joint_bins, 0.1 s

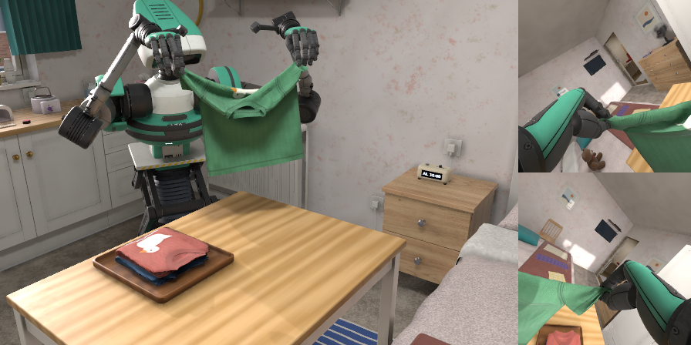R joints 95 22 -34 113 32 -103 40, 547 -71 453, 57 8 -82, 81 12 58, 0, tips 14 42 124, 21 51 126, 6 46 123, -12 47 122, -28 49 109. L joints 82 51 -13 114 55 -90 25, 544 274 453, 57 -9 -82, -81 10 -58, 0, tips 13 -40 125, 22 -51 126, 6 -53 126, -12 -47 122, -28 -49 109. Torso joints 171. Base. Camera 1734 -341 604, -87 36 -33, 38 92 -2

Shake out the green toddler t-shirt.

128 128 128 128 128 128 128 0 128 128 128 128 128 128 128 128 128 128 128 128 128 128 128 128 128 128 128 128 128 128 0 128 128 128 128 128 128 128 128 128 128 128 128 128 128 128 128 136 113 140
